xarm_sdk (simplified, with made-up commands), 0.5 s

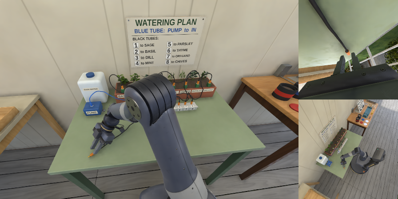R 331 389 34, -43 56 -71, -79 -61 0, 22. Base. Head -6 41. Camera 24 146 609, 75 -8 -66, -10 -100 0
arm.set_servo_cartesian([331.0, 388.5, 33.6, -180.0, 44.8, -52.5])
arm.set_gripper_position(173)
base.move(0.0, 0.0, 0.0)
head.move(-5.7, 41.2)

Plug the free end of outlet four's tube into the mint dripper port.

arm.set_servo_cartesian([324.7, 394.5, 17.5, -180.2, 44.9, -52.4])
base.move(0.1, 0.0, 0.0)
